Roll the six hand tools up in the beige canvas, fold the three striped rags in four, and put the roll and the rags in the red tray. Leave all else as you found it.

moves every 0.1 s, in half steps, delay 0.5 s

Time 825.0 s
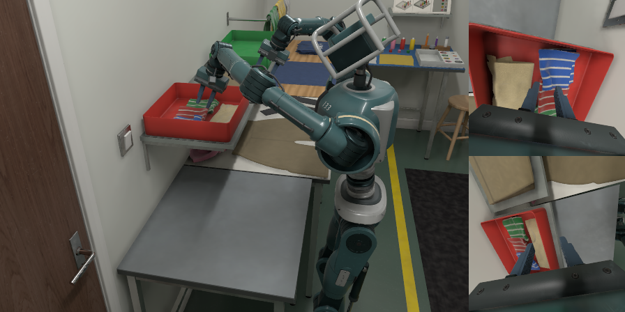C531 R519647655457590510587544479050e595616700 L465659616464593508411463528030e511613541

L516494482500500500507
L525490475502500502500
L530488467502500502505
L535484460500500502500
L539484456500500502506
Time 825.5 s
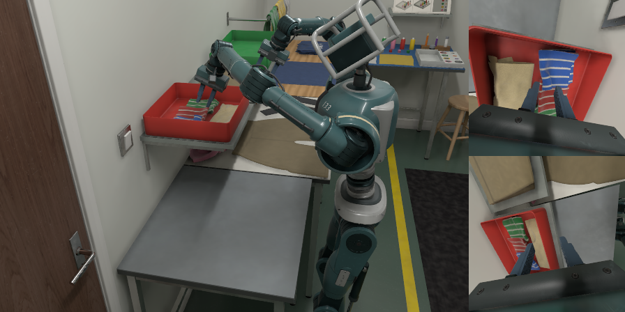C531 R519647655458590510587544479050e595616700 L465659615464593508411463528030e511613541

L539484456500500502500
L539484456500500502504
L540486454500500502500
L538488452500502502503
L536488452
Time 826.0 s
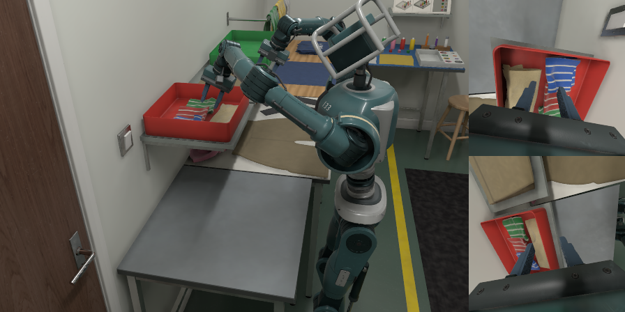C531 R519647655458590510587544479050e595616700 L472656608462592509412461528042e512608530

L534490450498502500504
L534492448498502502500
L534492448500502502503
L534492448500504500500
L534492448498504500504
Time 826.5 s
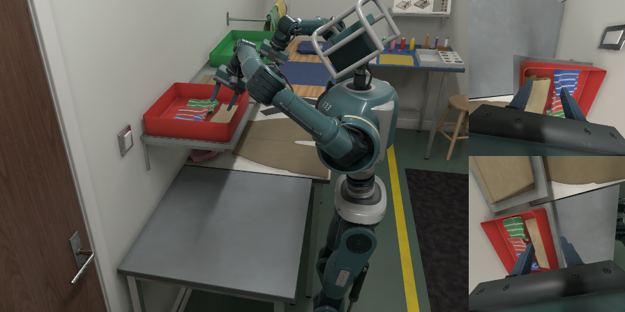C531 R519647655458590510587544479050e595616700 L483652595460591510414459529055e516603515

L534494448498502502500
L532492449498502502503
L530492453
L527494459498502500500
L522496468
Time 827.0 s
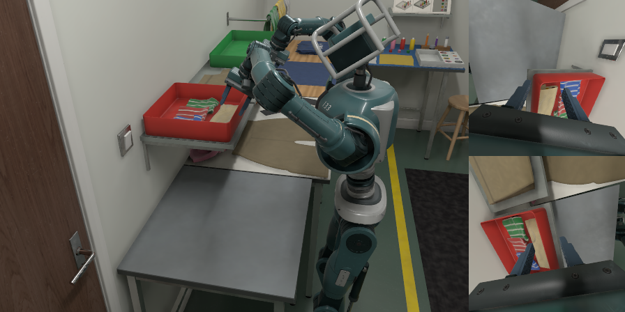C531 R519647655457590510587544479050e595616700 L492649581459590511415457531062e520602500

L515496478500502502500
L507498489
L502500496
hold
hold
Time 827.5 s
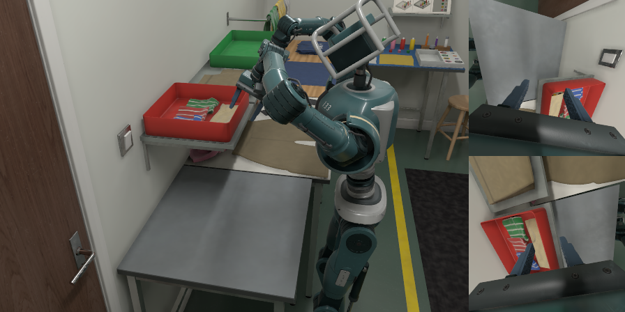C531 R519647655458590510587544479050e595616700 L501648567458590510416457533069e526603487

hold
hold
hold
hold
hold
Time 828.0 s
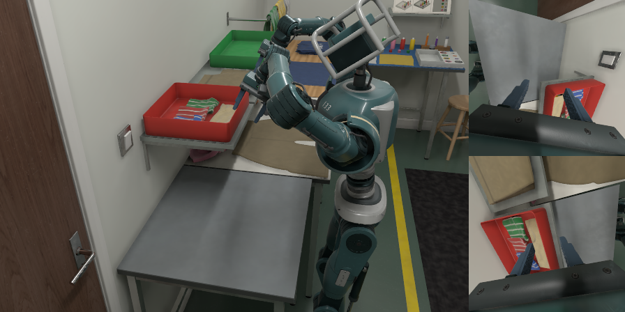C531 R519647655458590510587544479050e595616700 L503647564457590511417456534069e527604483

hold
hold
hold
hold
hold
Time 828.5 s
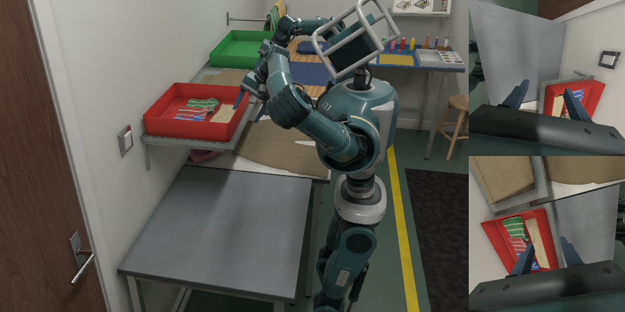C531 R519647655458590510587544479050e595616700 L503647564457590510417456534069e527604483

done
